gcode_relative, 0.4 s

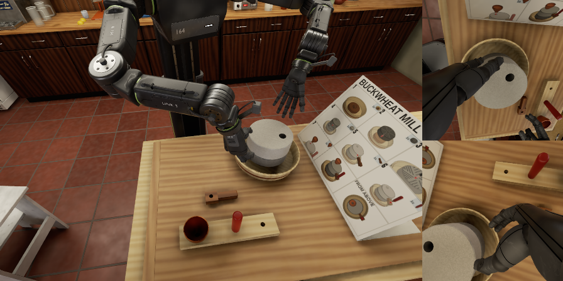R 577 -47 182, -31 73 -60, 60 -34 -73, 56, tips 13 5 104, 20 73 105, 6 74 105, -8 34 56, -18 33 50. L 527 125 228, 41 -87 -28, 12 -25 96, 39, tips 58 -74 73, 28 -121 80, 5 -130 85, -19 -123 80, -41 -103 70. Base. Camera 894 -334 633, -62 31 -73, 47 88 -2

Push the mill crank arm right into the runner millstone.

T1 G91 G1 X14.4 Y-72.1 Z-53.3 A-23.6 B-12.5 C13.4 S50.7
T1 M100 (thumb) 0.1 1.8 0.0
T1 M100 (index) 0.0 -0.6 0.1
T1 M100 (middle) -0.5 -4.0 0.0
T1 M100 (ring) -0.4 0.0 0.1
T1 M100 (little) 1.2 0.3 0.4
